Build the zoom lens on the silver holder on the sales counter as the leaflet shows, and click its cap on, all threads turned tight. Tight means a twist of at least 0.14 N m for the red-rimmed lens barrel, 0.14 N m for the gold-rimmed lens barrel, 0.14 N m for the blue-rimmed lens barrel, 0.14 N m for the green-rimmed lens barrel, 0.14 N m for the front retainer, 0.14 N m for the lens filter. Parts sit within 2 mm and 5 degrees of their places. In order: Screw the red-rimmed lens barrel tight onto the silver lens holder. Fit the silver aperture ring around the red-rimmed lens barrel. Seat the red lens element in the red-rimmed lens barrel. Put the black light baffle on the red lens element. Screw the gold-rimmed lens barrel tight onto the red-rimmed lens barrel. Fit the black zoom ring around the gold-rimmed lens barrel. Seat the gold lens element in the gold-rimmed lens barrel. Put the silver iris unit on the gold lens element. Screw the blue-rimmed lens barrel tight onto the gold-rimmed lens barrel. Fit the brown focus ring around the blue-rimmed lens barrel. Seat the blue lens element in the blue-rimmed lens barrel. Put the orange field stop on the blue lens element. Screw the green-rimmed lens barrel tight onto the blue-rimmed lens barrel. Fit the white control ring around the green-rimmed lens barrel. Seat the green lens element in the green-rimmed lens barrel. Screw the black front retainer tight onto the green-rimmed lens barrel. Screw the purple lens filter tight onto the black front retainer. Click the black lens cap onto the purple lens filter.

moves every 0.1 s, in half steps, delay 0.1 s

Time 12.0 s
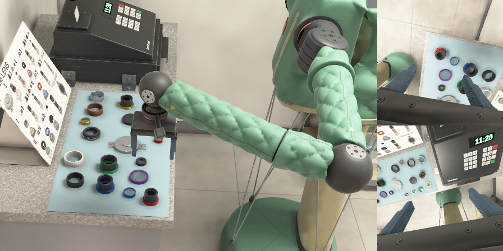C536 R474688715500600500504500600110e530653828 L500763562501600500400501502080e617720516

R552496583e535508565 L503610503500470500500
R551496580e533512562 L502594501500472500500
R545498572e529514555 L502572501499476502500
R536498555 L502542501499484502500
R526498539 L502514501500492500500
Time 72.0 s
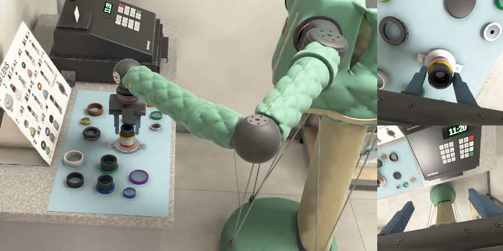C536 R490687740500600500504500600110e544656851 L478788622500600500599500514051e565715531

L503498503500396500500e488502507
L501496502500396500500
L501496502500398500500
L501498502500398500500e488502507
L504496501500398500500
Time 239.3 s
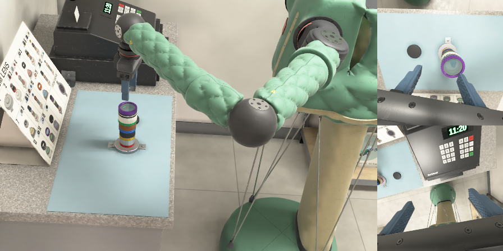C536 R490687740500600500504500600110e544657852 L479755633500600500479500402071e559704535

L504564578e435512541
L504574564e442518539
L503584553
L502588542
L503596532
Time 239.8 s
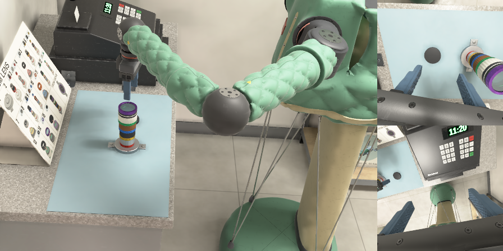C536 R489688739500600500504500600110e544656851 L479771652500600500479499402071e545706545

L503594524e468536522
L502580513
L502560507
L503538503
L503516503
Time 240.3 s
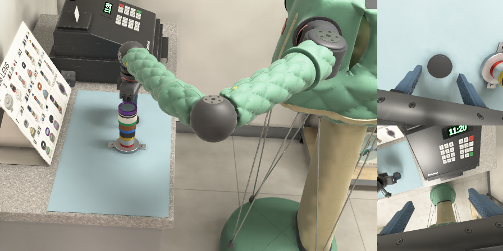C536 R490687740500600500504500600110e544657851 L479794657500600500479500402071e539715548

hold
L503498503
hold
hold
L502508501
L502516501
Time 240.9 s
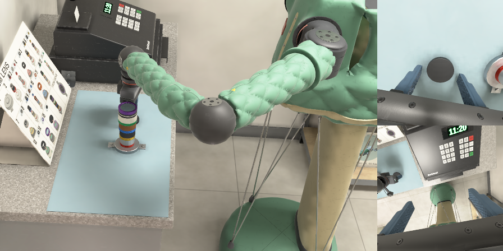C536 R490687740500600500504500600110e544657851 L479797657500600500479500402071e539716549

L502520501
L502514501
hold
L503500503
hold
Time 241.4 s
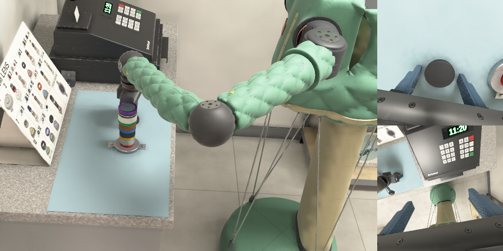C536 R490688740500600500504500600110e544657851 L479801657500600500479500402071e539718549

hold
L502496501500500500481
hold
hold
hold
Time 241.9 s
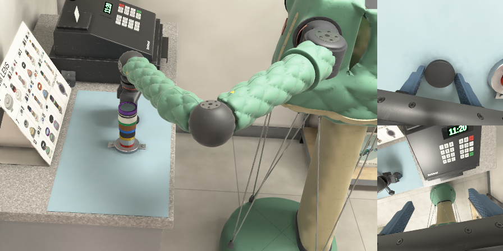C536 R490687740500600500504500600110e544657851 L479801657500600500479500402057e539719549

hold
L501490502
L501480502500500500495
L502454501
L503426497e502470499
L503400490e507458498
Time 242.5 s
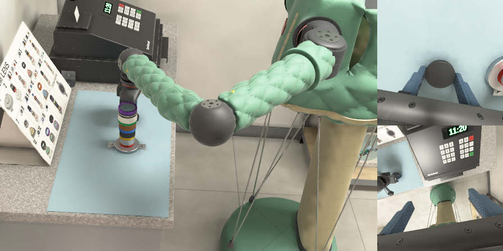C536 R490688740500600500504500600110e544657851 L479797657500600500479500402056e539717548

L503392482e516460490
L503388470e523466486
L501390456e528468483
L501400440
L502414425
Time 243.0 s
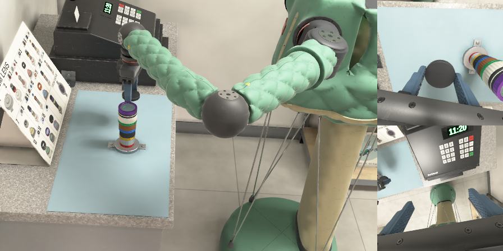C536 R490687740500600500504500600110e544656851 L479771650500600500479500402056e547707543

L502436409
L500456402e557502465
L503492415e546510472
L502514438e528516483
L502522467e511514493
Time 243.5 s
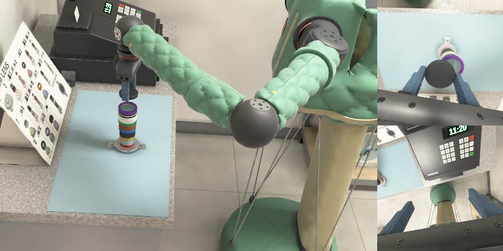C536 R490687739500600500504500600110e544656851 L478757627500600501479501402056e563706533

L501512490
L501504502
hold
hold
hold
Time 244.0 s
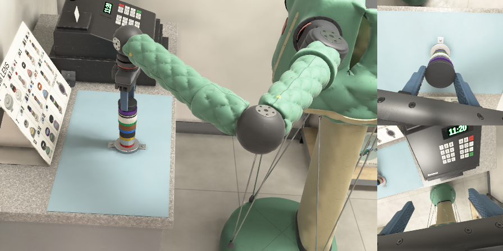C536 R489688740500600500504500600110e544657852 L478761623500600500479500402056e566708531

hold
hold
L501498502
L503502503
L503506503
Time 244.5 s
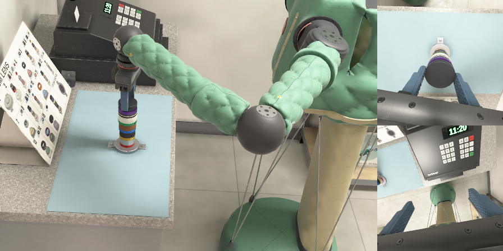C536 R490687739500600500504500600110e544657851 L478761622500600500479500402056e566708531

L504506501
L504506501
L503506503
L501506502
L501510502
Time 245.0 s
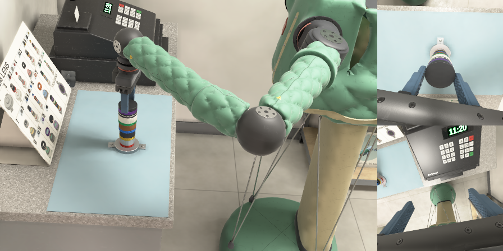C536 R490687740500600500504500600110e544656851 L479763623500600500479500402056e566708531

L501510502
hold
hold
L502502501
L502496501
L502494501
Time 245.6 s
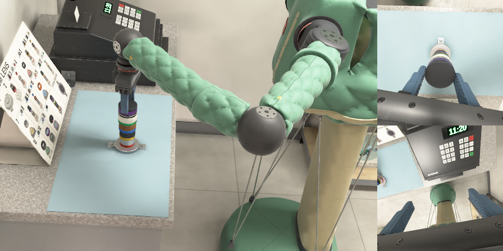C536 R490688740500600500504500600110e544657851 L478763623500600501479501402056e566709531

L503492503
hold
hold
hold
hold
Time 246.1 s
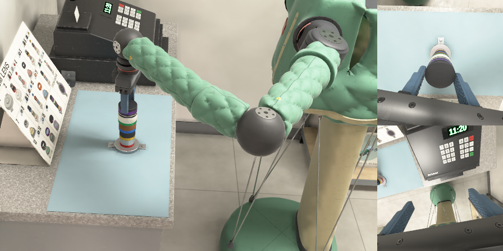C536 R490687740500600500504500600110e544657851 L478763623500600501479501402056e566709531

L503496503500500500500
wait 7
L503496503500500500524
hold
hold
hold
hold
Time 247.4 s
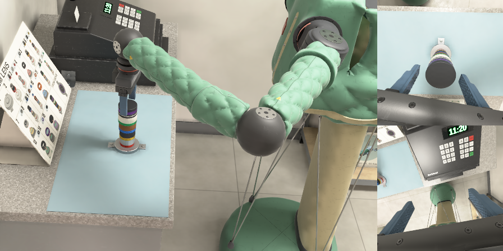C536 R490687740500600500504500600110e544657851 L479763623500600501479501402080e566709531

L502498501
L502496501
L502490501
L502478501498500501500
L501454502
L504432501
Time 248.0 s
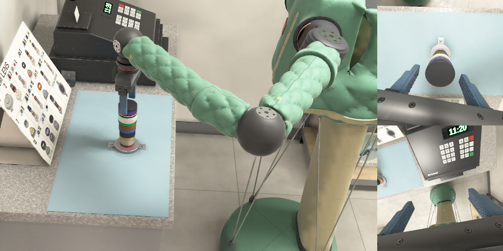C536 R490688739500600500504500600110e544657851 L478761622500600500479500402080e566708531

L509414492
L515410479e509476498
L522418467
L527432460
L524456463
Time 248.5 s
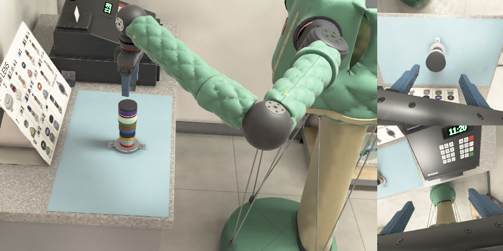C536 R490687740500600500504500600110e544656851 L481742618499600500479500402080e570704530

L516474474
L510488488
L504494499
hold
hold
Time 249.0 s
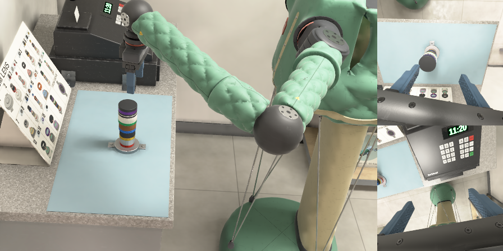C536 R490687740500600500504500600110e544657852 L484736612500600500479500402080e575704527

hold
hold
L504496499
hold
hold
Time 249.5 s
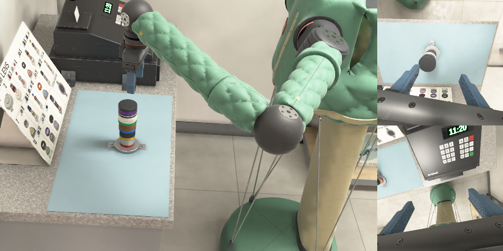C536 R490687739500600500504500600110e544656851 L484736612500600500479500402080e575704527

L503496503
hold
hold
hold
hold
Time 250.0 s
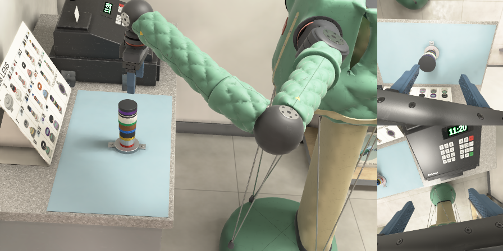C536 R490688740500600500504500600110e544656851 L484736612500600500479500402080e575704527

hold
hold
hold
hold
hold
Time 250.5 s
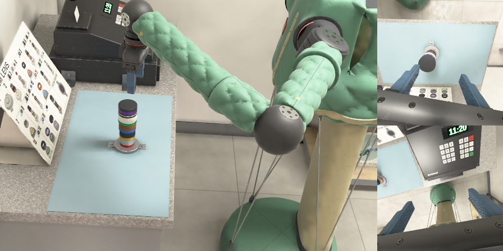C536 R490687740500600500504500600110e544656851 L484736612500600500479500402080e575704527

done
